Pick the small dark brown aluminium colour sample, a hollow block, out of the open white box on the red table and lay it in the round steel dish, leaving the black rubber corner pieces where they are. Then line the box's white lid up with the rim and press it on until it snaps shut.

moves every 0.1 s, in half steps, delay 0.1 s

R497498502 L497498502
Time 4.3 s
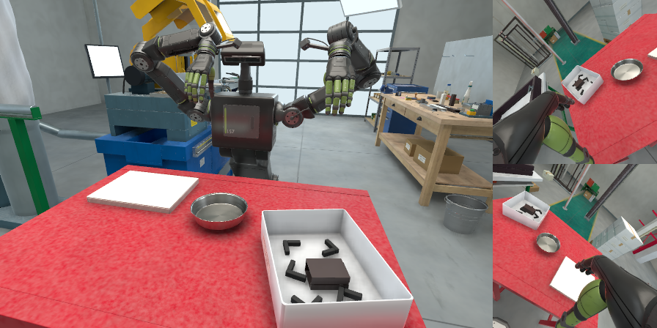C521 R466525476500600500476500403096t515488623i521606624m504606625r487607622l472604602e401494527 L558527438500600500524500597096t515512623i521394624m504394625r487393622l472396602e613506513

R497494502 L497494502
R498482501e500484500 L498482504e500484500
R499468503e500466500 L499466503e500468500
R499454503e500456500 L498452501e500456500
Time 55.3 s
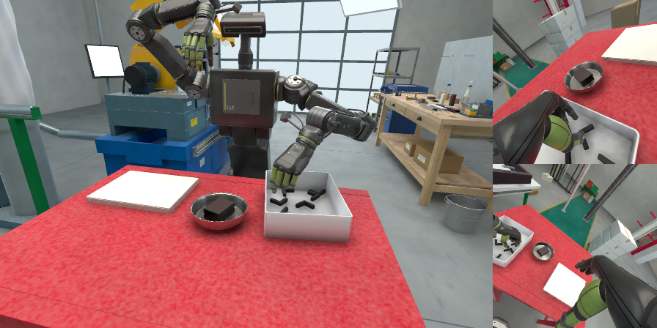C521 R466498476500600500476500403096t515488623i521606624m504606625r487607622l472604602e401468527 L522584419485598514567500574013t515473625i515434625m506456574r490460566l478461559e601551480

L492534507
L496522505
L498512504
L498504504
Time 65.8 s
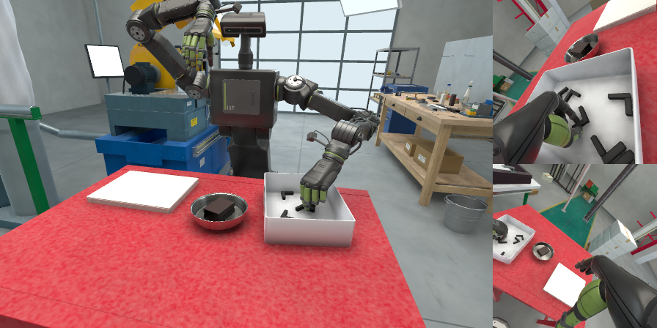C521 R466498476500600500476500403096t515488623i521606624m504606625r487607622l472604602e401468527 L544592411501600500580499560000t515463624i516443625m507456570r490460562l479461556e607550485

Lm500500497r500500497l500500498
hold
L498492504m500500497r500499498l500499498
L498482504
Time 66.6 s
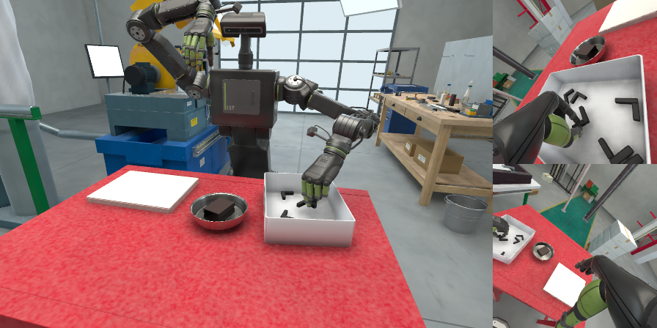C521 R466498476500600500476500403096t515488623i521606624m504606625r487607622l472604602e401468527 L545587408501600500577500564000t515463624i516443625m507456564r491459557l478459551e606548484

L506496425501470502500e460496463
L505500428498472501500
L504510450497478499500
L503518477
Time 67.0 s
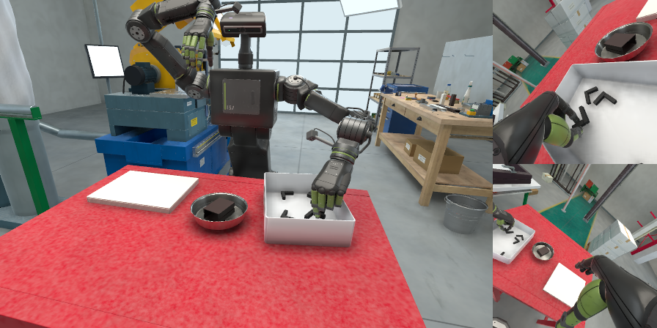C521 R466498475500600500476500403096t515488623i521606624m504606625r487607622l472604602e401468527 L546587392499600501562500578000t515463624i516443625m507455563r490458556l478458551e598548477

L501520497
L499518503
L498510504
hold
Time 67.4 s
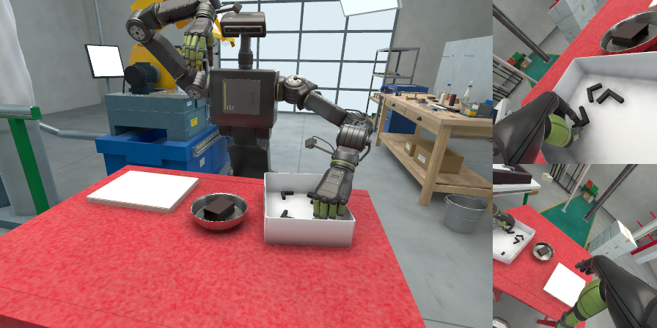C521 R466498476500600500476500403096t515488623i521606624m504606625r487607622l472604602e401468527 L546592390500600500560500580000t515463624i516443625m507455563r490458556l478458551e596549476

L499498503
L499498503
hold
Lt501494498i501505498
Lt499500500i500501500
Lt500502500i500498500
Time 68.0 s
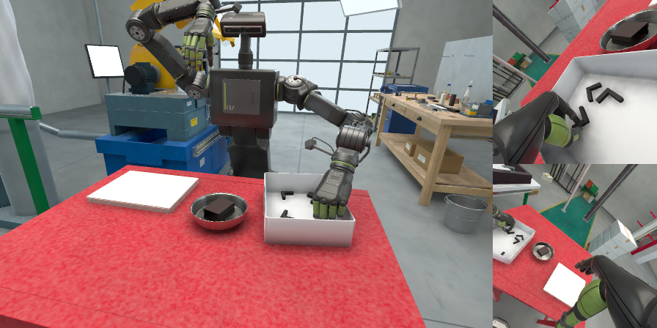C521 R466498476500600500476500403096t515488623i521606624m504606625r487607622l472604602e401468527 L546592390500600500560500580000t515464624i516443625m507455563r490458556l478458551e596550476

Lt500504500i499496500
Lt500508500i499492500m500500502r500501502l500501501
Lm500500504r500503503l501503503
Lm500501504r500501506l501502505
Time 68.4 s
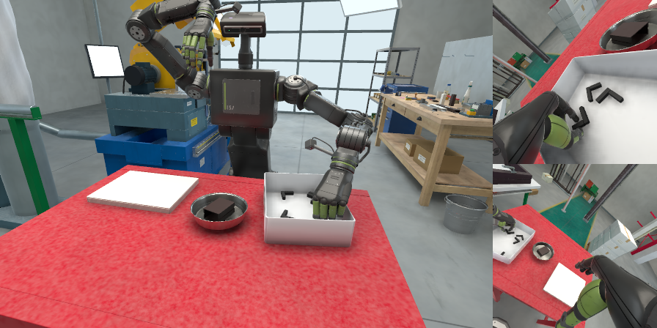C521 R466498476500600500476500403096t515488623i521606624m504606625r487607622l472604602e401468527 L546592390500600500560500580007t515468624i516438625m507455563r490458556l478458551e596550476

Lm499501507r500501504
Lm499500504r500500503l500500502
Lm500499504r500500502l500500502
Lm500500502r500500502
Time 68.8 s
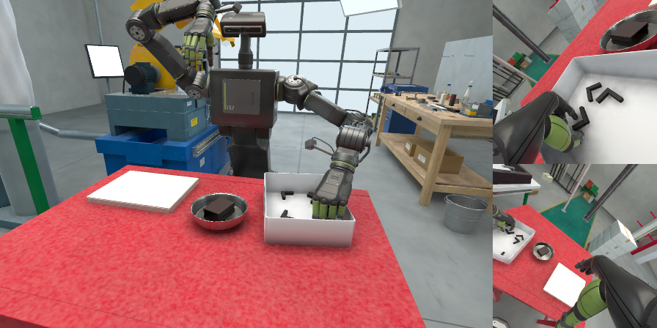C521 R466498476500600500476500403096t515488623i521606624m504606625r487607622l472604602e401468527 L546592390500600500560500580013t514473624i515434626m506456570r490460562l479461556e596550476

Lm500500502r500500502
Lm500500502r500500502l500500502
L498490501m500500502r500500502
L499478503
L498468508500494500500r500500501l501500501
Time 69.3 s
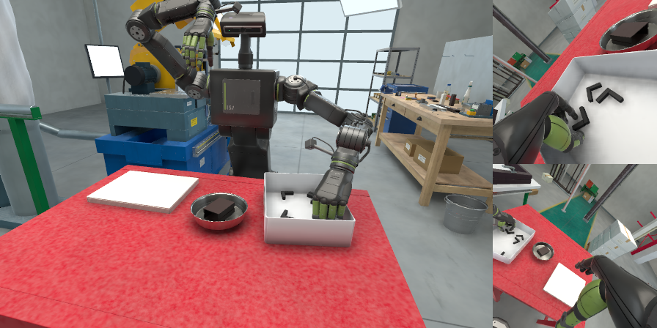C521 R466498476500600500476500403096t515488623i521606624m504606625r487607622l472604602e401468527 L546592390500600500560500580013t514473624i515434626m506456573r490460565l478461559e596550476

L499464514501484497500
L499472523502472492500
L499484531502460487500
L499494535502454487500
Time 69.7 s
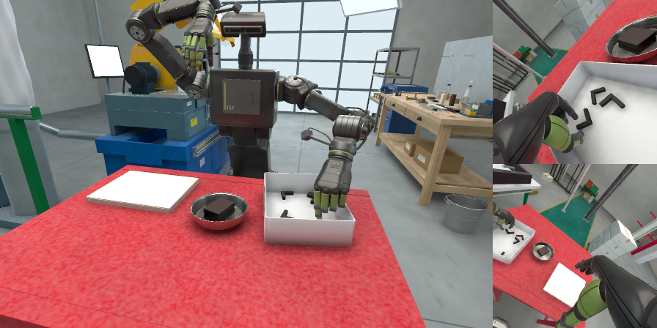C521 R466498476500600500476500403096t515488623i521606624m504606625r487607622l472604602e401468527 L547586393503600501551498586013t514473624i515434626m506456574r490460566l479461559e598547476

L499496535500452488500
L500498537500450488500
L499498535502452487500
L497500536502452487500
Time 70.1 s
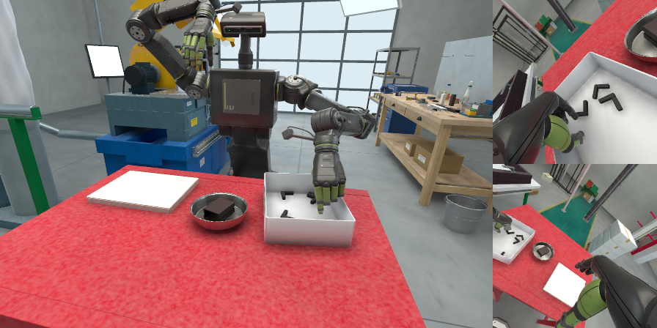C521 R466498476500600500476500403096t515488623i521606624m504606625r487607622l472604602e401468527 L547585400511599503517495598013t514473624i515434626m506456574r490460566l479461560e599547477

L497498536502452487500
L500498537504450486500e472500479
L500498537504450486500
L499498535502452487500
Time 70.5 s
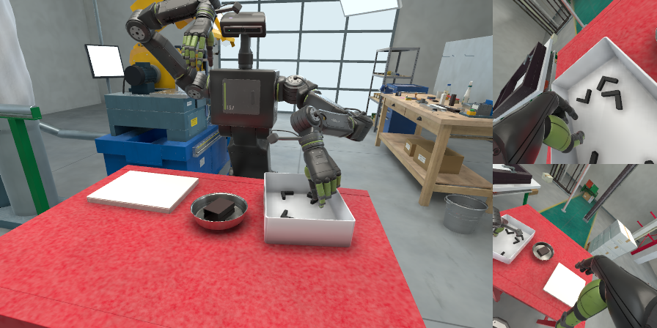C521 R466498476500600500476500403096t515488623i521606624m504606625r487607622l472604602e401468527 L548585408518598510480494598013t514473624i515434626m506456574r490460566l479461560e594548474

L498498538502452487500
L497498536504454486500e468488477
L497498532505458488500e483438470
L500498528504460491500e487410468
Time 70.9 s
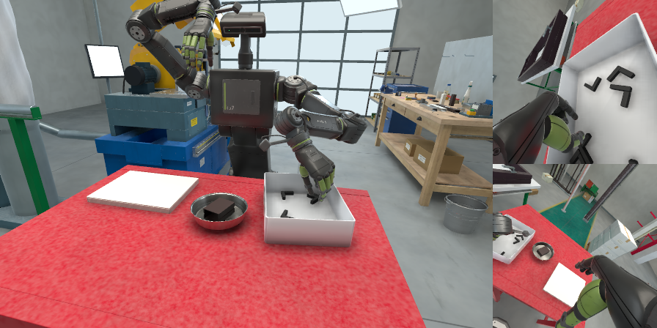C521 R466498476500600500476500403096t515488623i521606624m504606625r487607622l472604602e401468527 L548585415522596518446497584013t514473624i515434626m506456574r490460566l479461560e588548470

L502498524502466492500e483422475
L502498520501474493500e484448484
L501496511501486497500e491472492
hold
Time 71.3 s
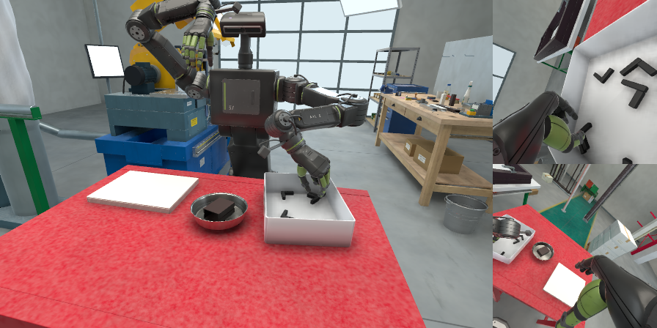C521 R466498476500600500476500403096t515488623i521606624m504606625r487607622l472604602e401468527 L549585420523594524427500568013t514473624i515434626m506456574r490460566l479461560e585532465

L499498503
hold
L500502504
L501518506e500500500
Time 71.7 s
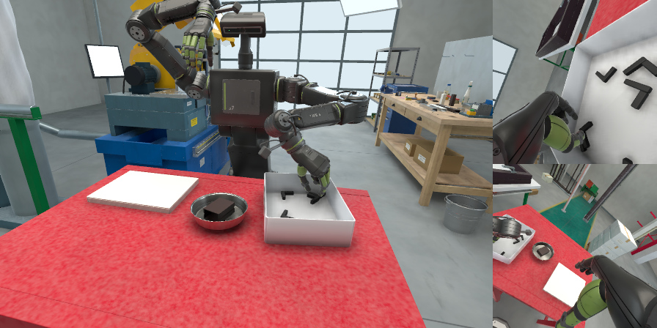C521 R466498476500600500476500403096t515488623i521606624m504606625r487607622l472604602e401468527 L549585421522594525425500567013t514473624i515434626m506456574r490460566l479461560e585531465

L505532509502502499500e500498500
L506530510e503496501
L505522509e503498501
Le500500500
